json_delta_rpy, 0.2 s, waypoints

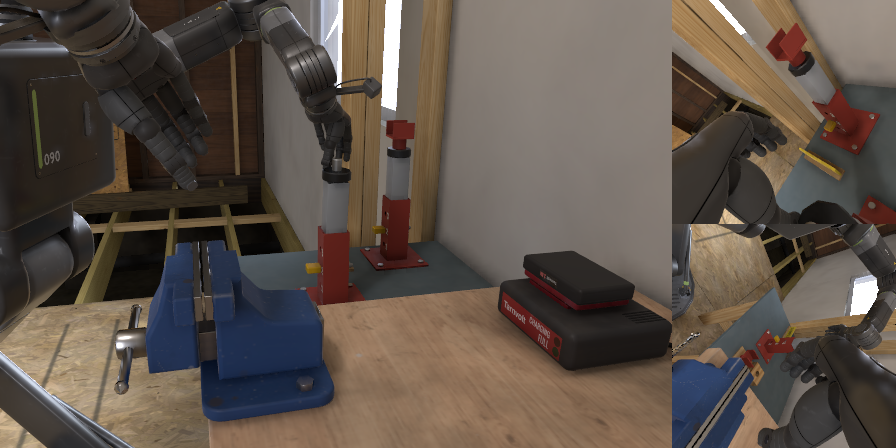R 387 -267 381, 47 21 -86, -47 88 -4, 68, tips 15 6 124, 21 88 125, 4 88 125, -13 89 122, -27 89 109. L 459 292 271, 1 14 -99, -12 -98 -14, 75, tips 5 -2 123, 21 -92 126, 4 -93 125, -12 -93 122, -28 -94 107. Base. Camera 612 -754 501, -14 94 -32, 99 15 2

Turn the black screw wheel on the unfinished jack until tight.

{"right": {"position": {"x": 1.8, "y": -0.9, "z": -1.0}, "rotation": {"roll": -0.3, "pitch": 0.0, "yaw": -0.1}, "grip": 0.71, "thumb": {"thumb_x": 0.0, "thumb_y": -0.1, "thumb_z": 0.0}, "index": {"index_x": -0.2, "index_y": 0.8, "index_z": 0.2}, "middle": {"middle_x": 0.0, "middle_y": -0.2, "middle_z": 0.0}, "ring": {"ring_x": 0.0, "ring_y": -0.2, "ring_z": 0.0}, "little": {"little_x": 0.0, "little_y": 0.5, "little_z": -0.1}}, "left": {"position": {"x": 31.5, "y": 8.1, "z": -0.9}, "rotation": {"roll": -1.0, "pitch": -0.4, "yaw": 0.5}, "grip": 0.75, "thumb": {"thumb_x": 11.0, "thumb_y": -4.0, "thumb_z": 1.0}, "index": {"index_x": 0.0, "index_y": 0.2, "index_z": 0.0}, "middle": {"middle_x": 0.0, "middle_y": -0.8, "middle_z": 0.9}, "ring": {"ring_x": 0.0, "ring_y": -0.2, "ring_z": 0.0}, "little": {"little_x": 0.0, "little_y": 0.0, "little_z": 0.1}}, "base": {"forward": 0.0, "left": -0.2, "turn_left": 0.0}}
